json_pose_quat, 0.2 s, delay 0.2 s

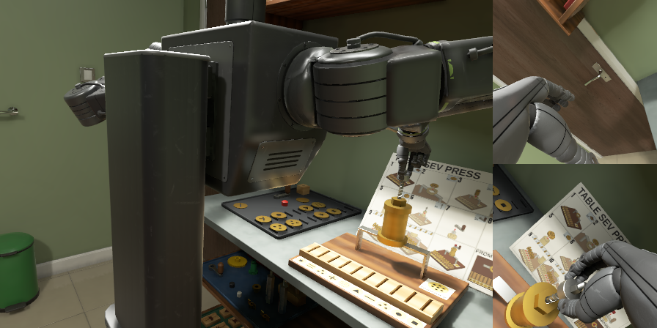R 504 -80 1102, -2 0 -100, 97 23 -2, 21, tips 12 22 104, 20 55 105, 6 56 105, -8 34 48, -18 34 44. L 293 609 1241, 31 14 -94, -85 -40 -34, 81, tips 13 10 103, 18 -89 104, 3 -90 105, -11 -90 102, -24 -88 86. Base. Camera -290 -459 1304, 60 76 -24, 79 -61 6
{"right": {"position": [0.504, -0.080, 1.102], "rotation": [0.006, -0.619, -0.785, 0.006], "gripper": 0.021, "thumb": [0.012, 0.022, 0.104], "index": [0.020, 0.055, 0.105], "middle": [0.006, 0.056, 0.105], "ring": [-0.008, 0.034, 0.048], "little": [-0.018, 0.034, 0.044]}, "left": {"position": [0.293, 0.609, 1.241], "rotation": [0.145, -0.831, 0.530, -0.093], "gripper": 0.081, "thumb": [0.013, 0.010, 0.103], "index": [0.018, -0.089, 0.104], "middle": [0.003, -0.090, 0.105], "ring": [-0.011, -0.090, 0.102], "little": [-0.024, -0.088, 0.086]}, "base": [0.000, 0.000, 0.000]}

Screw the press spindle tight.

{"right": {"position": [0.506, -0.080, 1.100], "rotation": [0.000, -0.923, -0.385, 0.003], "gripper": 0.006, "thumb": [0.015, 0.037, 0.100], "index": [0.019, 0.049, 0.104], "middle": [0.005, 0.048, 0.103], "ring": [-0.008, 0.035, 0.048], "little": [-0.018, 0.035, 0.043]}, "left": {"position": [0.294, 0.610, 1.240]}}
